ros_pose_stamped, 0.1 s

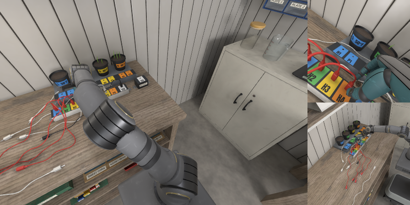R 609 200 82, 0 24 -97, 100 0 0, 12, tips 13 22 105, 13 57 105, 5 37 58. Base. Head -30 49. Camera 7 120 571, 57 -34 -75, -51 -86 0
pose: {position: {x: 0.6093, y: 0.1997, z: 0.0820}, orientation: {x: -0.701, y: -0.703, z: -0.085, w: 0.087}}
gripper: {position: 0.0121}
thumb: {thumb_x: 0.0132, thumb_y: 0.0221, thumb_z: 0.1050}
index: {index_x: 0.0130, index_y: 0.0569, index_z: 0.1054}
middle: {middle_x: 0.0053, middle_y: 0.0366, middle_z: 0.0581}
base: {forward: 0.0000, left: 0.0000, turn_left: 0.000}
head: {pan: -0.532, tilt: 0.849}

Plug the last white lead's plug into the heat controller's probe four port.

pose: {position: {x: 0.5888, y: 0.2121, z: 0.1094}, orientation: {x: -0.701, y: -0.703, z: -0.081, w: 0.084}}
gripper: {position: 0.0133}
thumb: {thumb_x: 0.0129, thumb_y: 0.0210, thumb_z: 0.1049}
index: {index_x: 0.0128, index_y: 0.0578, index_z: 0.1054}
middle: {middle_x: 0.0053, middle_y: 0.0366, middle_z: 0.0600}
base: {forward: 0.0000, left: -0.0001, turn_left: 0.000}
